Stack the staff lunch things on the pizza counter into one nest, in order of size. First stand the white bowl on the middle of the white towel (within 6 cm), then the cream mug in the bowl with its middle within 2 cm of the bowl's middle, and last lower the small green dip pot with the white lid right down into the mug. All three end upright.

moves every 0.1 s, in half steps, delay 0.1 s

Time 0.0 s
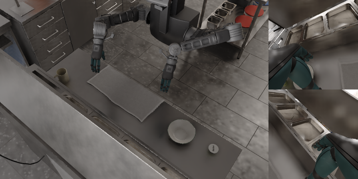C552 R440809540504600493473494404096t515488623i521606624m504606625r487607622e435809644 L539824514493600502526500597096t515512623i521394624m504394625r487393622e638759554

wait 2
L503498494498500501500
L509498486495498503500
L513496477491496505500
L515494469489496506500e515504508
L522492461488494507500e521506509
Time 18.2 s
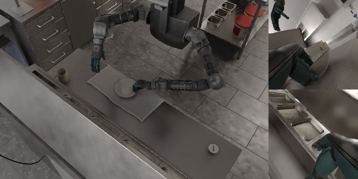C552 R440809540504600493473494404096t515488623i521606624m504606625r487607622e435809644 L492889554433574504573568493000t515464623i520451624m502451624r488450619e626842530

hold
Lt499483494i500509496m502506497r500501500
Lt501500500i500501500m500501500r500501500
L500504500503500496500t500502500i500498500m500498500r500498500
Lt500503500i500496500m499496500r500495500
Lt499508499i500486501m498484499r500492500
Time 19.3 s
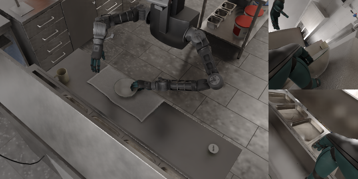C552 R440809540504600493473494404096t515488623i521606624m504606625r487607622e435809644 L492889554434575505575566494032t515477624i521430626m503430625r487432621e625841529

R494504506500504500500 L509490500
R481510515499508498500 L521474498
R468518521500514496500 L538458496
R464522526499518494500 L552446495
R461524530499522494500 L562438485
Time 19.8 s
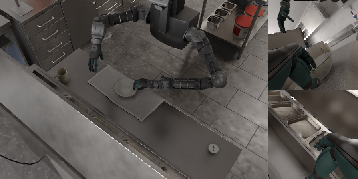C552 R435812544506599492464495407096t515488623i521606624m504606625r487607622e433812649 L499881553434575505575566494031t515476625i521431625m504431625r487431621e633834530

R458524531499524494500 L568438471501500502500
R454524533499526494500 L569450450500494500500
R454524533497528495500 L565470430499482494500
R458522531497528495500 L557480420500472491500
R460522528497526495500 L553486420502468490500
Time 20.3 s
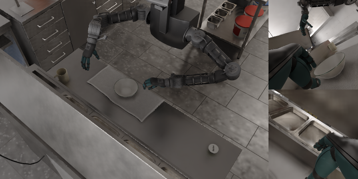C552 R422819553510599487440495420096t515488623i521606624m504606625r487607622e429816659 L518869536437577495577563505031t515476625i521431625m504431625r487431621e652823539

R462520527497524495500 L554490426502468487500
R461522530497526495500 L555492428502466487500
R461522530495528496500 L556492430502466487500
R463522529495528496500 L553492433505466488500
R462522527494526494500 L552492436505464488500
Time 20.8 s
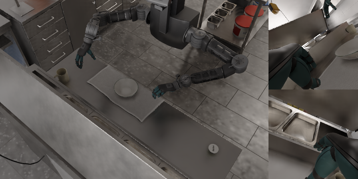C552 R412825560510598481422496437096t515488623i521606624m504606625r487607622e428819667 L533867517450584480578554532031t515476625i521431625m504431625r487431621e662817547

R462520527494526494500 L549492435505464488500
R463520529495526496500 L548492436505464488500
R465520528495528496500 L548492436505464488500
R465520528495528496500 L549492438508466489500
R464520526495528498500 L549490438509466491500
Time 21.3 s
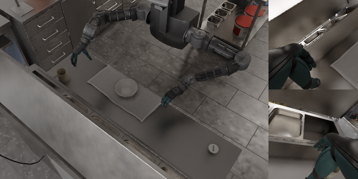C552 R403829567510596474410497457096t515488623i521606624m504606625r487607622e427821674 L546866501466590473570544556031t515476625i521431625m504431625r487431621e666816551

R464522526495526498500 L547492439509464491500
R465520528494526497500 L548492441509464491500
R463520529494528497500 L549492442509464491500
R465520528494528497500 L551492442510464493500
R465520528495526498500 L551492443511466494500
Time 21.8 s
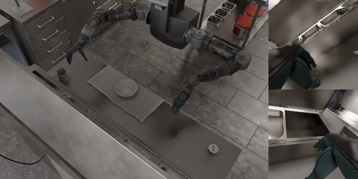C552 R393835574505594467402498481096t515488623i521606624m504606625r487607622e427823680 L560864485482594472550533580031t515476625i521431625m504431625r487431621e666815551

R465520528493526499500 L554490444511466494500
R465522528493528499500 L557492445511464494500
R463522529493528499500 L556492443511464494500
R462522527493528499500 L558492442512466496500
R462522527494528501500 L559492441512466498500
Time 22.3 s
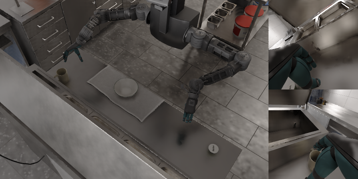C552 R383841581496592460400499507096t515488623i521606624m504606625r487607622e427825685 L575862470494598479523522595031t515476625i521431625m504431625r487431621e664815549

R461522530494526501500 L563492439512464498500
R460524532494526501500 L563490439512464498500
R458526531494528501500 L565490439512466498500
R457528530494528501500 L568492437513466500500
R458532527494526501500 L571492433512464501500
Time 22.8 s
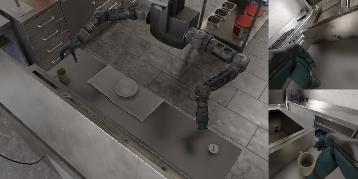C552 R371847589485589457405500532096t515488623i521606624m504606625r487607622e427827688 L593860454500600491491509599031t515476625i521431625m504431625r487431621e660814544

R457534525492526502500e502518499 L577490432512464501500e474492477
R460538519495524503500 L576496435510468502500e474490480
R466542509496518502500 L569514443508476502500e477494483
R474540498496510502500 L553538458505484502500e485502488
R481534494498506501500 L527548479e490504494
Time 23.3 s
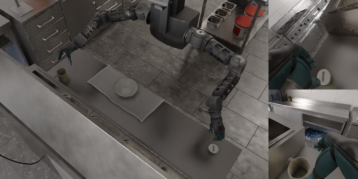C552 R361858592476587456413500549096t515488623i521606624m504606625r487607622e428831686 L612863438500600500465500594031t515476625i521431625m504431625r487431621e654813539

R489526492 L510546493500498500500
R494514494 L502526499
L500508500
hold
hold
hold
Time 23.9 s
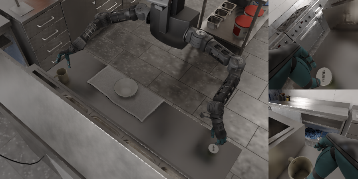C552 R359861591476587456413500549096t515488623i521606624m504606625r487607622e428833684 L612868438500600500465500594031t515476625i521431625m504431625r487431621e654814539

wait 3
R495514491
R488530481
R483542473 L500500500
R482548471
R483548473
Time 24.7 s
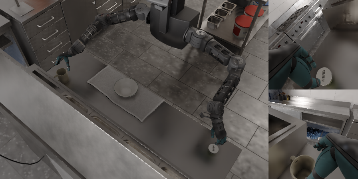C552 R357868587476587456413501549096t515488623i521606624m504606625r487607622e429835678 L612868438500600500465500594031t515476625i521431625m504431625r487431621e654814539

R488544477
R490536481
R493528486
R494514494
hold
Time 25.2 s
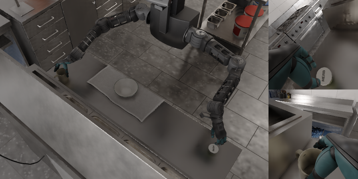C552 R354878582476587456413500549096t515488623i521606624m504606625r487607622e430838672 L612868438500600500465500594031t515476625i521431625m504431625r487431621e654814539

hold
hold
Rt500505501i500495501m500495500r500495500
hold
Rt500505501i500493501m500495500r500495500
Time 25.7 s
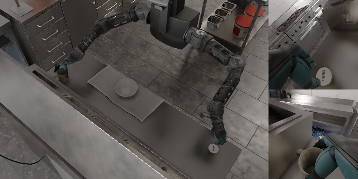C552 R354878582476587456413500549095t515492624i521601625m504603625r488603622e430838672 L612868438500600500465500594031t515476625i521431625m504431625r487431621e654814539

Rt500506500i500494500m500495500r500495500
Rt500506500m500495500r500495500
Rt500505500i500496500m500495500r500495500
Rt500506500i500495500m500495500r500495500
R499500498t500501500i500495500m500495500r500495500
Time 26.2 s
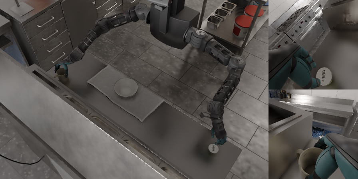C552 R354878582476587456413500549080t515499624i521593626m504595625r488595622e430838672 L612868438500600500465500594031t515476625i521431625m504431625r487431621e654814539

Ri500496500m500495500r500495500
Rt500499500i500495500m500495500r500495500
Ri500495500m500495500r500495500
Ri500495500m500495500r500495500
Rt500509501i500498500m500499500r500495500
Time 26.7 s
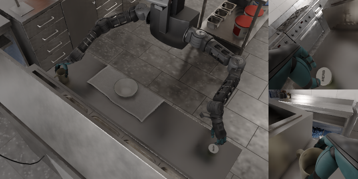C552 R354878582476587456413500549075t515498624i521587625m504589625r488587622e430838672 L612868438500600500465500594031t515476625i521431625m504431625r487431621e654814539

Rt501523501i500492500m500497500r500497500
Rt502535498i500486499m500493499
Rt501535497i499483499m500491499r500495500
R499496503i499481499m500488499
R502480504
R506460506r501494500
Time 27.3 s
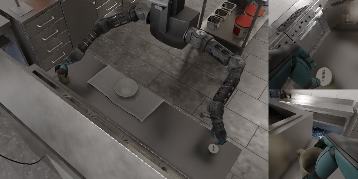C552 R354877582476587457413500549070t516504625i521587625m504589625r487586622e430837672 L612868438500600500465500594031t515476625i521431625m504431625r487431621e654814539

R508436511
R517424516500498500500
R541426510500494500500
R568436500500488500500
R588460487500484500500
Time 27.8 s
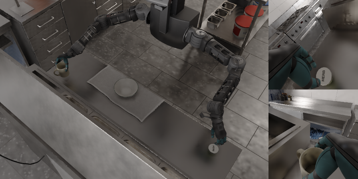C552 R361860584476586456412500547070t516503625i521587626m504589625r487586622e428832680 L612868438500600500465500594031t515476625i521431625m504431625r487431621e654814539

R599480477502482499500t499532496
R602494471502478499500
R603498468500476500500
R601500469500474500500
R601500469499474498500
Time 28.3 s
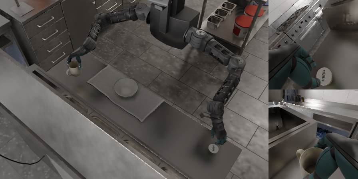C552 R391856577486587452404499527070t515503624i521586626m504589626r487586622e428833684 L612868438500600500465500594031t515476625i521431625m504431625r487431621e654814539

R601500469501474497500
R601500469502472499500
R601498469500472500500
R601498469499474498500
R601498469499474498500
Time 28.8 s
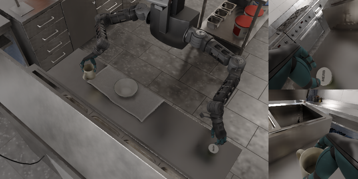C552 R416857570497587450400500505070t515503624i521586626m504589626r487586622e429835681 L612868438500600500465500594031t515476625i521431625m504431625r487431621e654814539

R601500469500472500500
R601500469500474500500e506516465
R601498469500476500500e508518460
R600498467500476500500
R600498467502476499500
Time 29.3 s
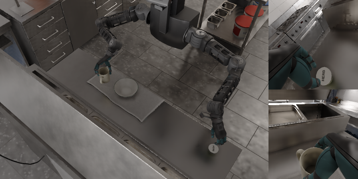C552 R444857562509587451402499481070t515503624i521586626m504589626r487586622e430839671 L612868438500600500465500594031t515476625i521431625m504431625r487431621e654814539

R599498470501478497500
R599498470499480498500
R591500472500486500500
R582500475500492500500
R568498480t499533497m501489498e518496448
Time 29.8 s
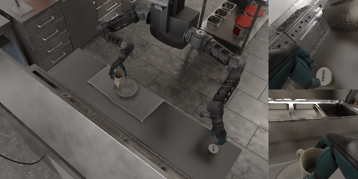C552 R470857554517587453406500465070t515503624i521586626m504589626r487586622e435841656 L612868438500600500465500594031t515476625i521431625m504431625r487431621e654814539

R551498485e512482458
R527498490e505482475
hold
hold
hold
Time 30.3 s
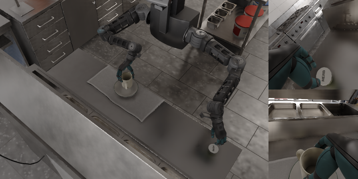C552 R479857551518587453406500465070t514503624i521586626m504589625r487586622e436838650 L612868438500600500465500594031t515476625i521431625m504431625r487431621e654814539

R496514502
R492532502
R490548503
R492552502
R496550500
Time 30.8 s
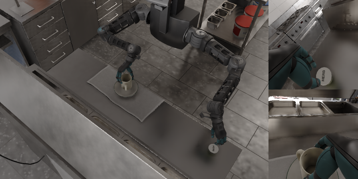C552 R478864551518587454407500464070t514503624i521586626m504589625r487586622e436842653 L612868438500600500465500594031t515476625i521431625m504431625r487431621e654814539

R498544501
R498534501
R498526501
R499512498t501533497m501489499
hold
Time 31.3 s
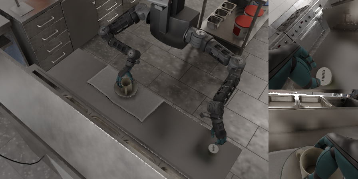C552 R477874551518586453407500464070t514503624i521586626m504589625r487586622e437845655 L612868438500600500465500594031t515476625i521431625m504431625r487431621e654814539

hold
R501504502
R501506502t501525499i499487499m500492499r501495500 Lt500505500i500495500m500495500r500494500
Rt500508500i499495500m500497500r500498500 Lt500517500i500483500m500483500r500486501
Rt500499500i500501500m500501500r500501500 Lt500526500i500474500m500474500r500477501
Rt499497500i500503500m500503500r500503500 Lm500480500r500479500
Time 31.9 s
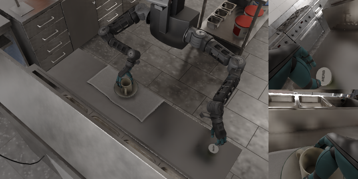C552 R477874551518586453407500464072t515501624i521587626m504589625r487587622e437845655 L612868438500600500465500594062t514491625i521414626m504415626r487416623e654814539

Rt499496500i500505500m500505500r500506500 Lm500489499
Rt500491500i500514500m500511500r500513500
Ri500511500m500509500 Lm500499500
Rt501497500m500505500
R498496501 L500502500
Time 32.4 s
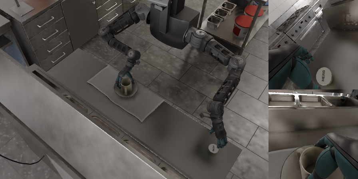C552 R477875551518587453407500464094t515491624i522600626m504600625r487600622e437845655 L612868438500600500465500594084t514503625i521404625m504404625r487404622e654814539

R496482509 L502516492
R491466518 L506532481
R484450529 L505548479
R475440538500502500500 L505560484
R459442547500506500500 L502560492
